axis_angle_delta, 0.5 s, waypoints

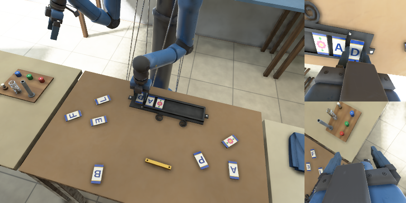R 436 -311 215, 46 -13 -88, -41 -91 -8, 94. L 331 198 29, 0 0 -100, 42 -91 0, 36. Base. Camera 814 622 843, -49 -35 -80, -64 76 6

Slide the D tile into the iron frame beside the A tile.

right position: 0.0 0.1 0.1; rotation: 0.80 0.59 0.12 0.2
left position: 0.0 0.1 -0.8; rotation: -0.95 -0.32 0.00 0.2; gripper: 2.6
base: 0.0 0.0 0.0
